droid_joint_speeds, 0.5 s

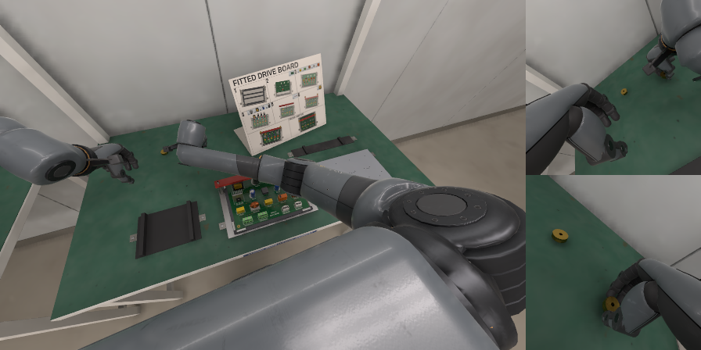R joints 49 8 -53 65 11 -69 63, 674 45 12, 0 0 -100, 100 -4 0, 19, tips 16 30 123, 25 66 125, 6 65 124, -13 40 59. L joints 68 91 -71 117 -112 52 -130, 528 230 158, 0 0 -100, -100 6 0, 35, tips 17 -21 124, 26 -72 125, 6 -72 125, -13 -40 66. Torso joints 648. Base. Head -21 56. Camera 117 -25 579, 52 -20 -83, -36 -93 0

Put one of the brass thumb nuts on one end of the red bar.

[0.25, 0.17, 0.08, 0.36, 0.28, -0.41, -0.04, 0.96, 0.002, 0.011, -0.006, 0.000, -0.004, -0.002, 0.000, -0.004, -0.004, 0.000, 0.004, -0.002, 0.20, 0.13, 0.16, -0.02, 0.38, 0.23, -0.23, 0.64, 0.000, 0.000, 0.000, 0.000, 0.000, 0.000, 0.000, 0.000, 0.000, 0.000, 0.000, 0.000, -0.001, 0.000, 0.000, 0.000, 0.00, 0.00]
